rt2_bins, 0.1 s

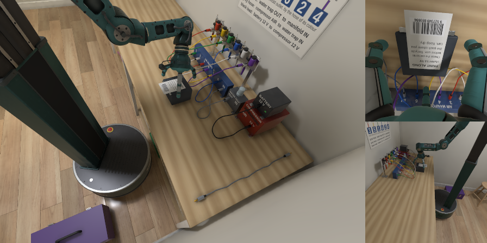R 422 192 848, 0 0 -100, -8 100 0, 148, tips 0 -90 149, 79 45 149, -78 45 149. Base. Camera 441 -419 1432, 3 55 -84, 99 9 9

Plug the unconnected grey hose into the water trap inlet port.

0 128 128 133 128 128 128 0 128 128 128 128 128 128 128 128 128 128 128 128
